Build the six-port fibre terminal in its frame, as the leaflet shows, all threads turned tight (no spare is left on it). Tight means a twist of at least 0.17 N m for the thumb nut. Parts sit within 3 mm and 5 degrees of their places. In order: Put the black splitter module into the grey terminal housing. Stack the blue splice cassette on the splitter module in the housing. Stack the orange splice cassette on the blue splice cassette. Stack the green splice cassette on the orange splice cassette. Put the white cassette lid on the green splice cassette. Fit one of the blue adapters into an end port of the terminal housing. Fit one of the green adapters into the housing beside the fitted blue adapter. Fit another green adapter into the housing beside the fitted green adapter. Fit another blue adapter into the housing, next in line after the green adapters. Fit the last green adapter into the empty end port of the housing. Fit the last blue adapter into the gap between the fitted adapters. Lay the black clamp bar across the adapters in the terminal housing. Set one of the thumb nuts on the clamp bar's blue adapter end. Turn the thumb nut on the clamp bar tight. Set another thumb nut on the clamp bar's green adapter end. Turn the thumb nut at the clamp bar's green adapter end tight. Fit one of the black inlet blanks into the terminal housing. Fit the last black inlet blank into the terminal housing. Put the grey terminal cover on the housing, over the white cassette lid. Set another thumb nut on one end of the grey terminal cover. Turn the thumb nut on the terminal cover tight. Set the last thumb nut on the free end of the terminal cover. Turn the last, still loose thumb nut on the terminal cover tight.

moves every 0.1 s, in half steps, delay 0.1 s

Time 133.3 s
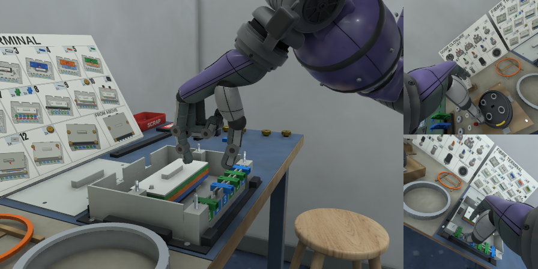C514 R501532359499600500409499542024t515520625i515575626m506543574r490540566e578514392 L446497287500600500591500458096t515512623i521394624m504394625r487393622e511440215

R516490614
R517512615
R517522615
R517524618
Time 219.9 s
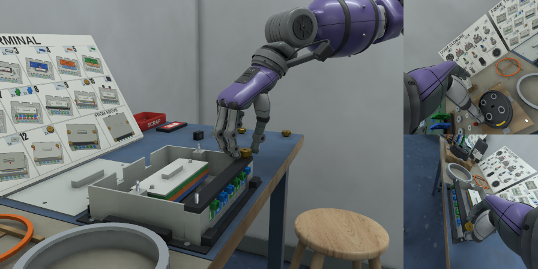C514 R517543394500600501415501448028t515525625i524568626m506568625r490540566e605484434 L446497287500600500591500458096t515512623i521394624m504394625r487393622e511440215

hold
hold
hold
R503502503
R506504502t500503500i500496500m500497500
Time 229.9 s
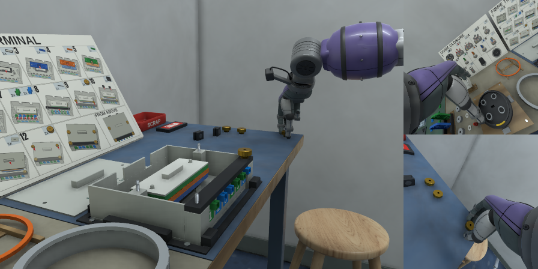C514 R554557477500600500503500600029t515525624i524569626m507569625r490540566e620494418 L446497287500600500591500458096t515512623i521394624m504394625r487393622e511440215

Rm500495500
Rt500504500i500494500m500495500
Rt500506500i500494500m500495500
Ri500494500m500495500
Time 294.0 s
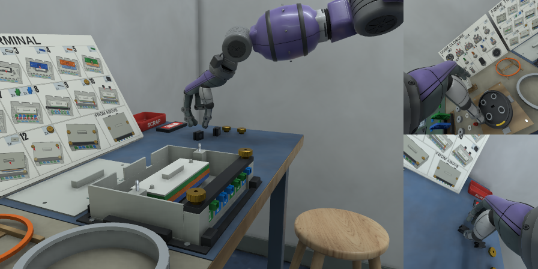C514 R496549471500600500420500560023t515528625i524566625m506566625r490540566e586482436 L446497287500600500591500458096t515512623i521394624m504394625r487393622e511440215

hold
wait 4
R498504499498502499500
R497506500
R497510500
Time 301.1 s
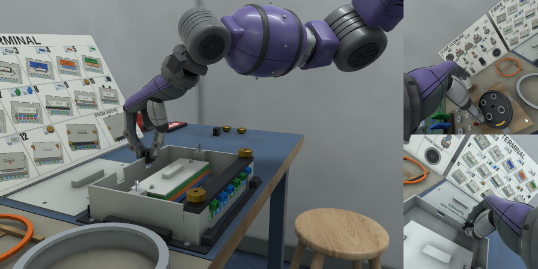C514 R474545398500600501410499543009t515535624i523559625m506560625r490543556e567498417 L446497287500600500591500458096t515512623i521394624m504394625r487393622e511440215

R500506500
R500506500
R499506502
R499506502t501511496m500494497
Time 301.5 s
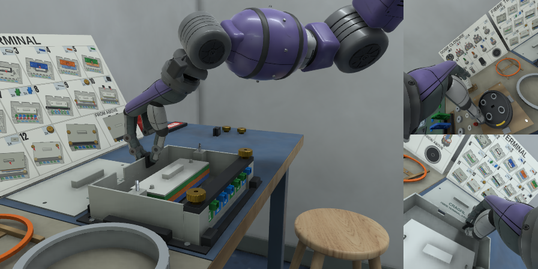C514 R474547398500600501410499543009t515535624i523559625m506560625r490543556e567499416 L446497287500600500591500458096t515512623i521394624m504394625r487393622e511440215

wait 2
Rt501514496i499494498
Rt501516495i499493498m499493497
Rt501517495
Rt501510497i500495498m500496498
R500500500t500501500i500499500m501499500
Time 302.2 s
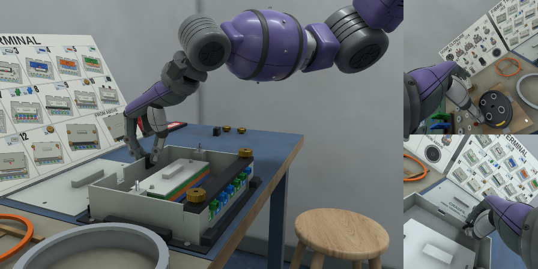C514 R474548398500600501410499543009t515535624i523559625m506559624r490543556e567499416 L446497287500600500591500458096t515512623i521394624m504394625r487393622e511440215

Rt500499500i500501500m501501500
Rt500498500i499502500m500501500
Ri500502500m500502500
Rt500498500i500503500m500503500
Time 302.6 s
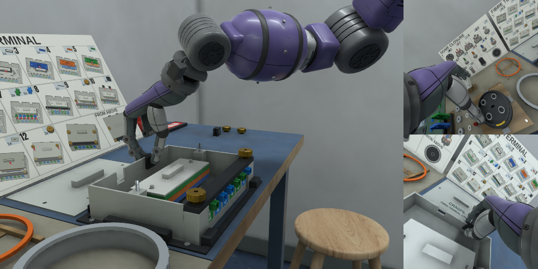C514 R474548398500600501410499543013t515532624i523560625m506561624r490543556e567499416 L446497287500600500591500458096t515512623i521394624m504394625r487393622e511440215

Rt500498500
Rt500498500i500503500m500502500r500499504
Rt500498500r500499505
Ri500502500m500502501r500499505
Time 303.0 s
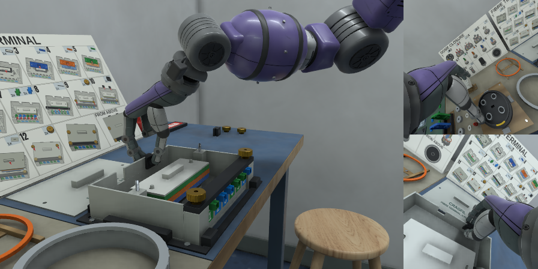C514 R474548398500600501410499543019t515530624i523564625m507564624r490542558e567499416 L446497287500600500591500458096t515512623i521394624m504394625r487393622e511440215

Rr500499505
R500498500r500499505
R500492500t501499500i500501500m500501500r500499504e496494507
R500476500
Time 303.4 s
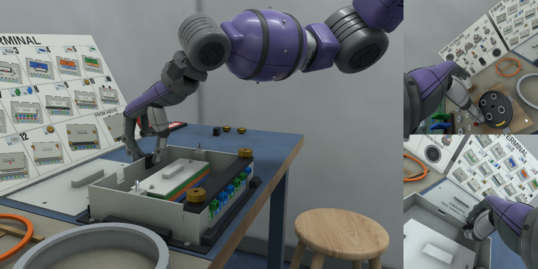C514 R474547398500600501410499543021t515529624i523565625m507565625r490541565e567499416 L446497287500600500591500458096t515512623i521394624m504394625r487393622e512440215

R505462512t500499500
R517454542
R530462574500498500500
R538478593
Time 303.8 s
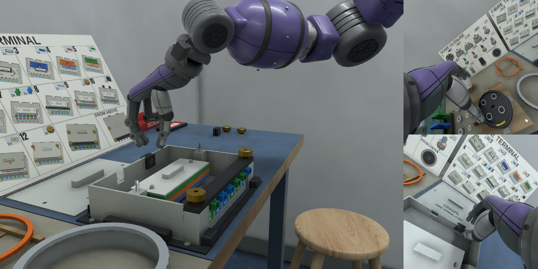C514 R477540404499600501410499543023t515528624i523566625m507566625r490540566e568496420 L446497287500600500591500458096t515512623i521394624m504394625r487393622e511440215

R541494601500496500500
R543504605e558458550
R541508601498496499500
R541508601
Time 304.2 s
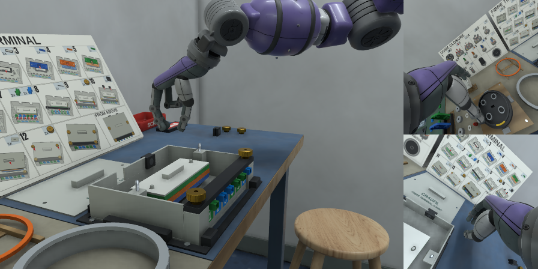C514 R485539424499600501409499541023t515528624i523566625m507566625r490540566e580489431 L446497287500600500591500458096t515512623i521394624m504394625r487393622e512440215

R542508604500496500500
R541508601500496500500
R543508602
R544510604500498500500
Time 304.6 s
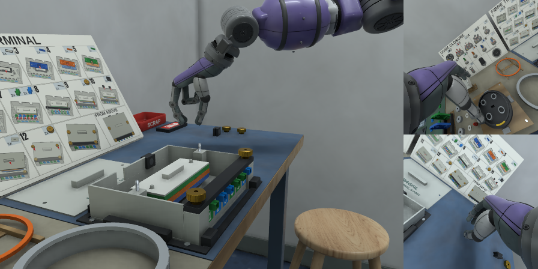C514 R493540445500600500408500539023t515528624i523566625m507566625r490540566e589481437 L446497287500600500591500458096t515512623i521394624m504394625r487393622e512440215

R544510604500496500500
R541508601500496500500
R541510601500496500500
R541516598
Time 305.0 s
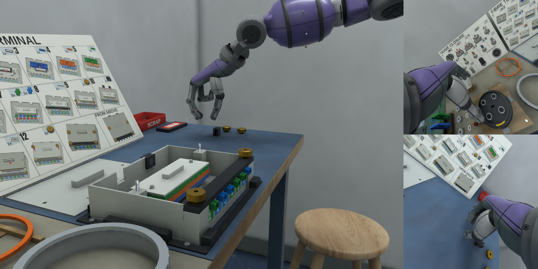C514 R502542466500600500407500536023t515528624i523566625m507566625r490540566e594475440 L446497287500600500591500458096t515512623i521394624m504394625r487393622e512440215

R536522586500498500500
R523532557500498500500
R511532527
R504520508
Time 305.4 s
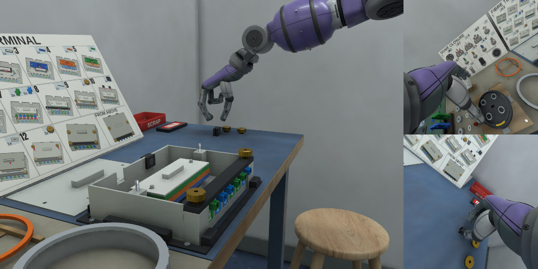C514 R508548481500600499406500535023t515528624i523566625m507566625r490540566e593474441 L446497287500600500591500458096t515512623i521394624m504394625r487393622e511440215

hold
hold
hold
hold
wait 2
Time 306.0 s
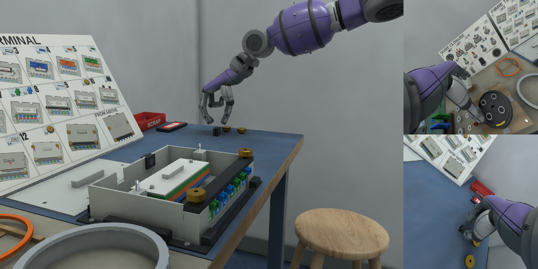C514 R508549481500600500406500535023t515528624i523566625m507566625r490540566e592476440 L446497287500600500591500458096t515512623i521394624m504394625r487393622e511440215

hold
R500502500
R500506500
R498510499
R500512500
R500512500
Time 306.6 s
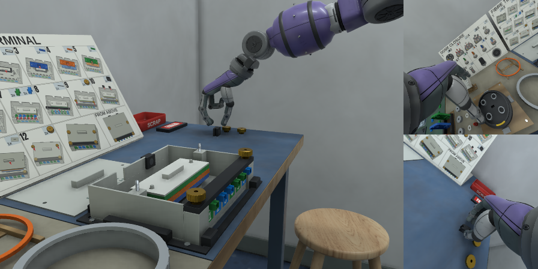C514 R508550481500600500406500535023t515528624i523566625m507566625r490540566e591476440 L446497287500600500591500458096t515512623i521394624m504394625r487393622e511440215

R500512500
R498512499
R500512500
R502512501
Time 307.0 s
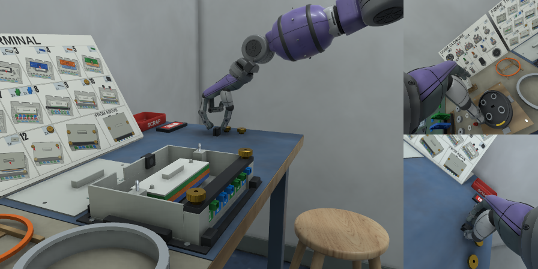C514 R508553481500600500406500535023t515528624i523566625m507566625r490540566e590477439 L446497287500600500591500458096t515512623i521394624m504394625r487393622e511440215

R500512500
hold
R500504500
hold
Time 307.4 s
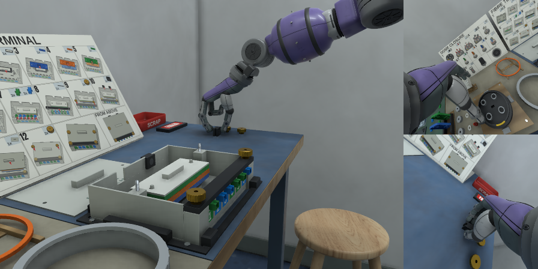C514 R508555481500600500406500535023t515528624i523566625m507566625r490540566e589479438 L446497287500600500591500458096t515512623i521394624m504394625r487393622e511440215

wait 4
Rt500504500i500496500m500496500
Rm500495500
Rt500504500i500496500m500495500
Rm500499500
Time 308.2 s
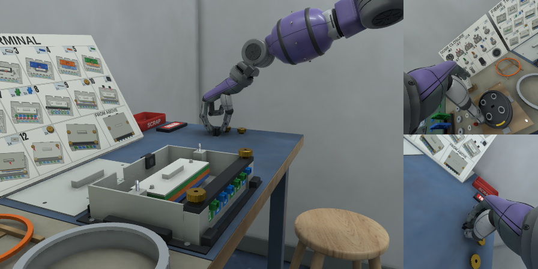C514 R508555481500600500406500535016t515531624i523562625m507562625r490540566e589479438 L446497287500600500591500458096t515512623i521394624m504394625r487393622e511440215

Rt501506498i500497499m500497498r500500499
Rt500500501i501500500m500499500r501500500
Rt500503499i500498499m500498499
Rt501514495i499493498m499493497r500500498
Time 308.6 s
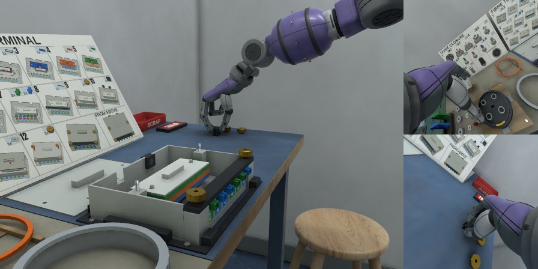C514 R508555481500600500406500535013t515533624i524561625m507560625r490540566e589479438 L446497287500600500591500458096t515512623i521394624m504394625r487393622e511440215

Rt503524490i498489496m499489495r500500497
Rt502522491
R500494500r500500497
R500480500t502520492i498489496r500500497
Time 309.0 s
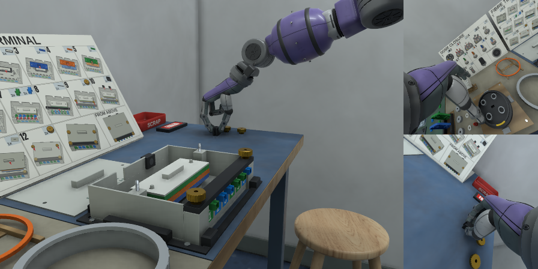C514 R508555481500600500406500535009t515536623i524560625m506559624r490540563e589479438 L446497287500600500591500458096t515512623i521394624m504394625r487393622e511440215

R498458496t502519493i498490497
R493434484t502518493m499491496r500500497
R485426467500502500500t501516494i499491497e528458520
R472436436t501515495i499492497m500492497r500501497
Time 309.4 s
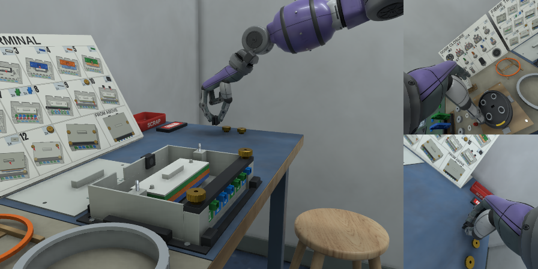C514 R507545479500600500406500535009t515536623i523560625m506559624r490540559e593475440 L446497287500600500591500458096t515512623i521394624m504394625r487393622e511440215

R461458409t501514495m500493497
R454478395500502500500t501514495
R454490392t501513495i499494498r499501499
R454496392t501513496
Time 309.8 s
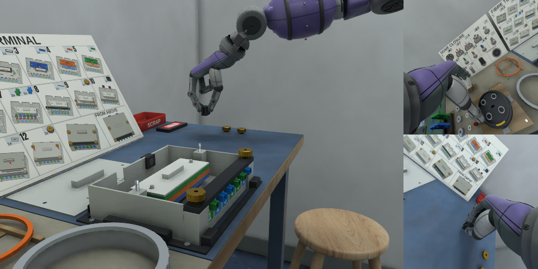C514 R500537461500600501407500536009t515535623i523559625m506559625r490541557e595472442 L446497287500600500591500458096t515512623i521394624m504394625r487393622e511440215

R452496391497502500500
R455498394t501515495i499493498r500501499
R454498392500502500500
R454498392
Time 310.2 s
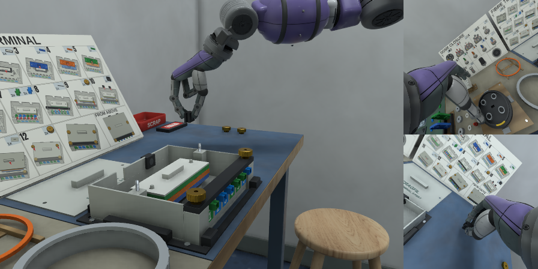C514 R490536439500600500407500538009t515535624i523560625m506559625r490543556e589479438 L446497287500600500591500458096t515512623i521394624m504394625r487393622e511440215

R454498389500502500500e441538467
R455496391t501514495
R454496392500502500500t501513496m500493498
R454498389
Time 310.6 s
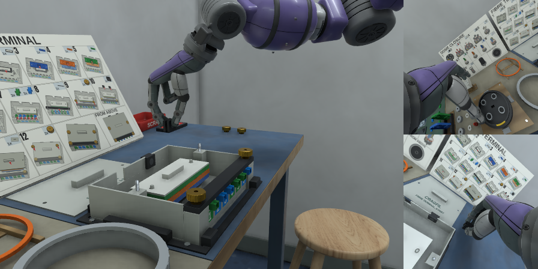C514 R481536417500600500408500539009t515535624i524559625m506559625r490543555e578487432 L446497287500600500591500458096t515512623i521394624m504394625r487393622e511440215

R454500392500502500500
R454500392500502500500t501512496i499494498m499494497
R454502392500502500500t500511496i499495498e430520437
R459506402500502500500t500510497m499495497e436514440
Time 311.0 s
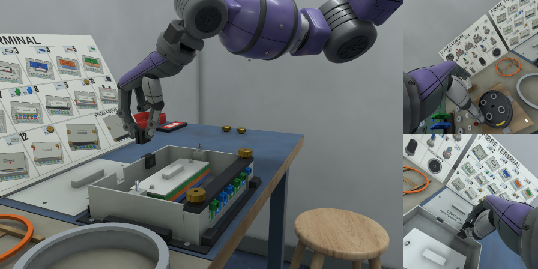C514 R472536395500600500409500540009t515535624i524559625m506559625r490543555e564494420 L446497287500600500591500458096t515512623i521394624m504394625r487393622e511440215

R467516421m500495498e451512447
R481526451t501512496m500494498
R491526477t501513496i499494498
R499518494
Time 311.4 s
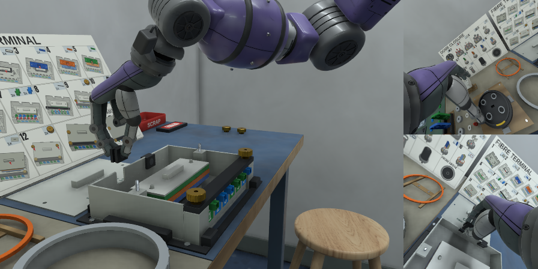C514 R466539381500600500409500541010t515535624i523559625m506559625r490543555e554497410 L446497287500600500591500458096t515512623i521394624m504394625r487393622e511440215

hold
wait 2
Rt501511496
hold
hold
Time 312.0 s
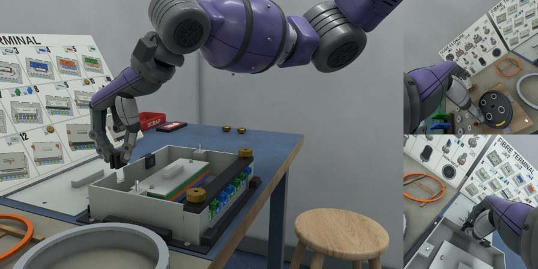C514 R466541380500600500409500541009t515535624i523559625m506559625r490543555e554498409 L446497287500600500591500458096t515512623i521394624m504394625r487393622e511440215

hold
R500502500503500503500t501513496m499493497
R502504501t501514496
R503506500i499493498
